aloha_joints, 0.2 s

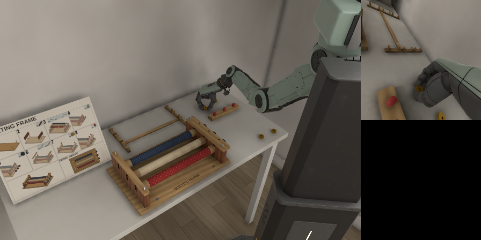R joints -20 33 51 34 -65 -65, 648 329 839, 1 1 -100, 25 97 1, 15, tips 20 37 148, 31 71 150, 8 72 150, -13 49 77. Torso joints 744. Base. Camera -752 396 1871, 77 4 -63, 8 -100 4
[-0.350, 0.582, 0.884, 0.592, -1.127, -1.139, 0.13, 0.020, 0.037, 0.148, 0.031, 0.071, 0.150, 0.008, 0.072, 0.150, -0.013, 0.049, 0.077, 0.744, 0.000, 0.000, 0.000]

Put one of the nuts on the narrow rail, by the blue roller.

[-0.350, 0.577, 0.904, 0.590, -1.139, -1.130, 0.00, 0.022, 0.062, 0.140, 0.029, 0.059, 0.146, 0.007, 0.060, 0.145, -0.013, 0.049, 0.074, 0.744, 0.000, 0.000, 0.000]
